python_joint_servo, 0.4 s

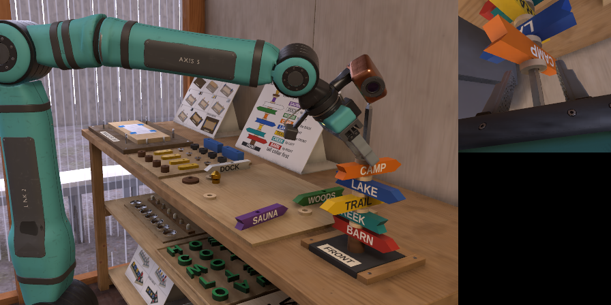R joints 45 -9 106 15 43 -23, 545 -434 1044, 58 -33 -74, 50 87 0, 58. Camera -241 -982 1288, 61 75 -26, 78 -62 1
arm.servo_j([0.792, -0.154, 1.848, 0.264, 0.749, -0.396])
arm.gripper.move(0.058)

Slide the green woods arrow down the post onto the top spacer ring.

arm.servo_j([0.776, -0.252, 1.865, 0.249, 0.837, -0.373])
